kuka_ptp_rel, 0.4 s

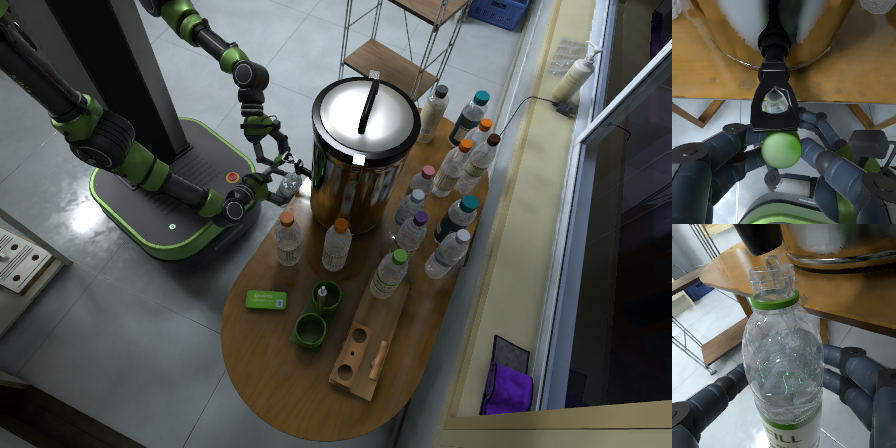R joints -32 10 40 95 -71 -13, 387 179 405, 37 83 -41, 83 -49 -25, 50, tips 0 -33 145, 12 34 146, -12 35 146. L joints -1 -37 121 45 -54 69, 359 169 519, 57 8 -82, 15 -99 0, 21, tips 0 19 144, 12 -19 146, -12 -18 145. Torso joints 354. Base. Camera 867 -315 1435, -24 41 -88, 77 63 9

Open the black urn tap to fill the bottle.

R: GRIP(35.5)
L: GRIP(6.3)
